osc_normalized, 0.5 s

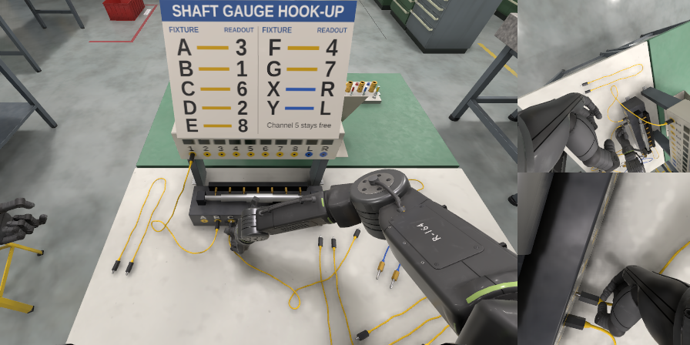R 431 96 32, 33 78 -53, -22 -48 -85, 0, tips 12 30 91, 16 43 92, 5 38 52, -9 36 47, -18 35 43. L 363 442 314, 36 -92 -16, -1 -17 98, 23, tips 13 -15 90, 14 -64 91, 5 -36 63, -8 -34 56, -18 -33 50. Base. Head 0 53. Camera 126 3 753, 61 0 -80, 0 -100 0

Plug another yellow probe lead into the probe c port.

[0.005, -0.002, 0.002, 0.000, 0.000, 0.000, 1.00, 0.006, 0.038, -0.029, 0.006, -0.030, -0.025, 0.000, 0.000, 0.000, 0.000, 0.000, 0.000, 0.000, 0.000, 0.000, 0.000, 0.000, 0.000, 0.000, 0.000, 0.000, 0.43, 0.000, 0.000, 0.000, 0.000, 0.000, 0.000, 0.000, 0.000, 0.000, 0.000, 0.000, 0.000, 0.000, 0.000, 0.000, 0.000, 0.000, 0.000, 0.000, 0.000]
